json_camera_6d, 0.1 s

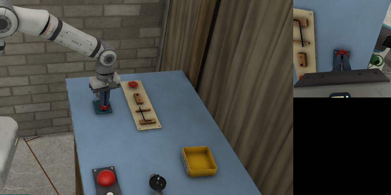R -169 18 1334, -10 78 62, -88 23 -43, 7. Camera 910, 11 -78 -61
{"arm": {"position": [-0.169, 0.018, 1.334], "rotation": [0.472, 0.583, -0.661, -0.876, 0.226, -0.426], "gripper": 0.007}}

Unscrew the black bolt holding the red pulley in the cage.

{"arm": {"position": [-0.168, 0.017, 1.334], "rotation": [0.855, 0.387, -0.345, -0.508, 0.495, -0.705], "gripper": 0.000}}
